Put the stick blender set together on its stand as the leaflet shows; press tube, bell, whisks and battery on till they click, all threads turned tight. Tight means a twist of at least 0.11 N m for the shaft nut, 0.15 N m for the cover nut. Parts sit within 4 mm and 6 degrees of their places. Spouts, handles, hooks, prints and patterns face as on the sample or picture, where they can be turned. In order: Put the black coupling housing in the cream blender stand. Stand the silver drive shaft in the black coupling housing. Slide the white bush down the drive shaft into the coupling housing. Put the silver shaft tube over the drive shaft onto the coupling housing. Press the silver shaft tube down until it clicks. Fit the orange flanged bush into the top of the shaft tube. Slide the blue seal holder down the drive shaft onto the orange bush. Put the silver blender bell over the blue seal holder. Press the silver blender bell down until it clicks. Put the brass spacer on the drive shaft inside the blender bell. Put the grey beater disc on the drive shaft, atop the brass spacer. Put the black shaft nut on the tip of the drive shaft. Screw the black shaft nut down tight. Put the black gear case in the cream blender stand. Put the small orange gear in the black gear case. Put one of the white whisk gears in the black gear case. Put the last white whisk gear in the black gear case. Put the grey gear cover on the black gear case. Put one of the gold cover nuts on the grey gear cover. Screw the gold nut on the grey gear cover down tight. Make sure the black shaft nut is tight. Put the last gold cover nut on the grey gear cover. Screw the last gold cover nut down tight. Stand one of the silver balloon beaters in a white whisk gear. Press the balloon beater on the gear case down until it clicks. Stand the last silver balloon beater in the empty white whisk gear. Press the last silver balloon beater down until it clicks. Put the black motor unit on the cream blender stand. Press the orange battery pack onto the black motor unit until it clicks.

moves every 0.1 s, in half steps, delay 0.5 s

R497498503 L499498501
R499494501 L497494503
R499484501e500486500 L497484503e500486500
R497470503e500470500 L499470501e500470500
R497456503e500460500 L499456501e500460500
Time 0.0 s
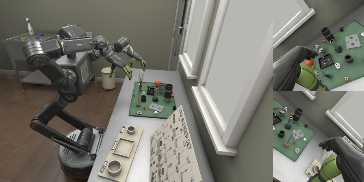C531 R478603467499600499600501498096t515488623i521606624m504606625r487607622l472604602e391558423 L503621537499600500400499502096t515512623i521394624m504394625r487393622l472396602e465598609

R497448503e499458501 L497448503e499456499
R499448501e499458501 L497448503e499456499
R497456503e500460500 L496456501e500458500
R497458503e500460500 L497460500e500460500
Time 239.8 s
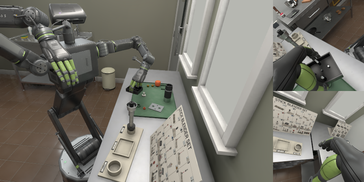C531 R432569392499600500577501436096t515488623i521606624m504606625r487607622l472604602e336524411 L496639495485598508542499591073t514496625i524408626m507408626r490457556l478458551e502581584

L445486411500462500500
L446484407500462500500
L453486405499462501500
L460486401497460500500
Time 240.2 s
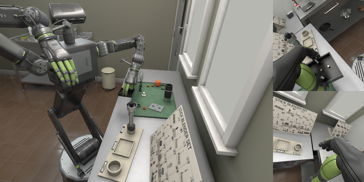C531 R432569392499600500577501436096t515488623i521606624m504606625r487607622l472604602e336524411 L482636478483599504515499599073t514496625i524408626m507408626r490457556l478458551e509576573

L469486398497460500500t502486500m499508499e498484363
L478486397497462500500e485484370
L491490395499460499500e476494374
L501494397500460500500e470498388
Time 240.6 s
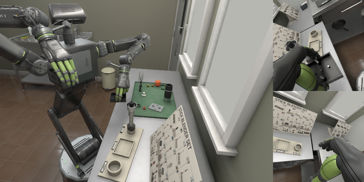C531 R432570392499600500577501436096t515488623i521606624m504606625r487607622l472604602e336524411 L471633458483599500488498599073t514496625i524408626m507408626r490457556l478458551e516569547

L514500401500462500500e467506403
L527508405499462499500e466512415
L536518412499462499500e464514425
L544528422500462500500
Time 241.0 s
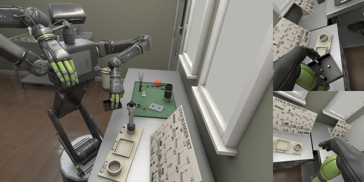C531 R432570392499600500577501436096t515488623i521606624m504606625r487607622l472604602e336524411 L467631434485599495460499591073t516496625i524408626m506409625r490457556l478458551e513567518

L548540435497462500500t499486499
L548556449497462500500
L544568464499462499500
L538576479500462500500e470546459
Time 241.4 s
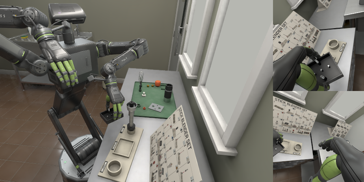C531 R432570391499600500577501436096t515488623i521606624m504606625r487607622l472604602e336524411 L471634412487599491436498577073t516496625i524408626m506409625r490457556l478458551e505569498

L531580494500462500500
L523574503499464499500e476562473
L513560507499472499500e483566486
L509542508500480500500e487556493
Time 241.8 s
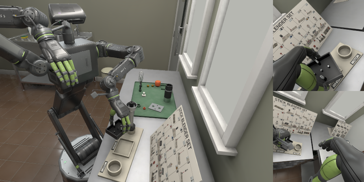C531 R432570391499600500577501436096t515488623i521606624m504606625r487607622l472604602e336524411 L480645399490599487417498555073t515496624i524408626m506409625r490457556l478458551e499578487

L507520507501488499500e492532497
hold
hold
hold
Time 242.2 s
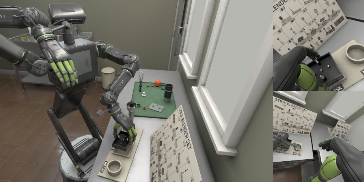C531 R432570391499600500577501436096t515488623i521606624m504606625r487607622l472604602e336524412 L485662398493599485405498532073t515496624i524408626m506409625r490457556l478458551e494590481

hold
hold
L501498504
hold
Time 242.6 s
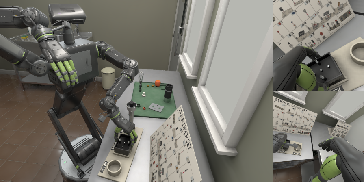C531 R432570392499600500577501436096t515488623i521606624m504606625r487607622l472604602e336524412 L486665398495599486404499527073t515496624i524408626m506409625r490457556l478458551e493594481

L500498506
hold
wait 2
L499500501500502506500
L497502503503502508500e501514504
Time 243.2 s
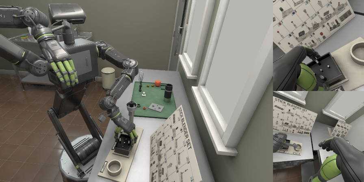C531 R432570391499600500577501436096t515488623i521606624m504606625r487607622l472604602e336524412 L486665399495599486404499527073t515496624i524408626m506409625r490457556l478458551e493594481

L497506503
L497508503500500503500e497522503
L499508501e497524503
L500506503500500500500e497520503
L501502501e497516503
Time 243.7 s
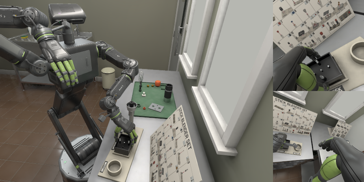C531 R432570391499600500577501436096t515488623i521606624m504606625r487607622l472604602e336524412 L486665399492599486404496528073t515496624i524408626m506409625r490457556l478458551e494596482

L503498497e494514500
L503496497e494516500
L501498499499500499500e496514501
L500502503494500494500e499516504
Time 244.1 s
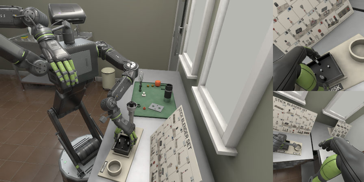C531 R432570391499600500577501436096t515488623i521606624m504606625r487607622l472604602e336524411 L486667399490599487404494528073t515496624i524408626m506409625r490457556l478458551e493600483

L497504506490500493500e503520511
L499508507491500494500
L499508507
L497508506
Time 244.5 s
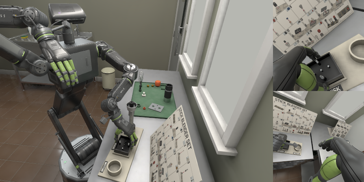C531 R432570392499600500577501436096t515488623i521606624m504606625r487607622l472604602e336524411 L486668398490599487404494528073t515496624i524409626m506409625r490457556l478458551e492603483

L499506504
L499502504
hold
hold
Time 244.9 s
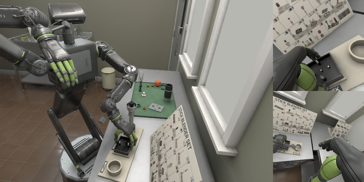C531 R432570392499600500577501436096t515488623i521606624m504606625r487607622l472604602e336524411 L486669398494598482404499528073t515497624i524409626m506409625r490457556l478458551e493606485

L500500503t500489501i500504500m500505500
L500498503t500496500i500501500m500502500
Lt500501500i500499500m500499500
L500494503t500503500i500497500m500497500
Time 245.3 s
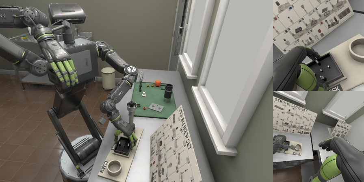C531 R432570392499600500577501436096t515488623i521606624m504606625r487607622l472604602e336524411 L486670399495598482404500528073t515496624i524409626m506409625r490457556l478458551e493607485

L501482501t500505500i500495500m500494500
L500468503t500509500i500493500m500492500r500500503l500502504
L499458504t500506500i500496500m500495500r500501503l500501503
L500454503r500502507l501502506
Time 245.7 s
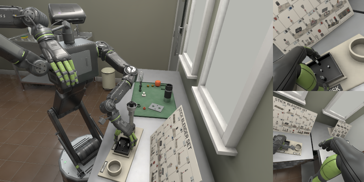C531 R432570392499600500577501436096t515488623i521606624m504606625r487607622l472604602e336524411 L486670399495598482404500528075t515498624i524408626m506408625r490457556l478458551e493607485

L499460501r500501503l500500503e506476497
L499472501t501499500r500500502l500500503
L500484503r500500502l500500502
hold
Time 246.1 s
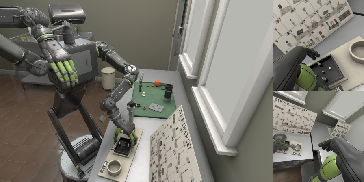C531 R432570392499600500577501436096t515488623i521606624m504606625r487607622l472604602e336524411 L486665399494598482404500528091t514506624i524401626m506401625r490458558l478459553e494604485

L500498503r500500502
Lr500500502l501500501
Lr500500502
Lt500501500i499499499m500507500
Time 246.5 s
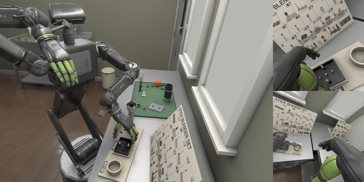C531 R432570391499600500577501436096t515488623i521606624m504606625r487607622l472604602e336524411 L486659399494598482404500528089t515505624i524401626m506401625r490459562l478460557e495601485

Lt500503500i496496499m499527494
Lt500505499i493494498m499548473
Lt500505499i493494498m500546457r500501501l500501501
Lt500504499i497497499m499527461
Li497498500m500508480
Lm501501491
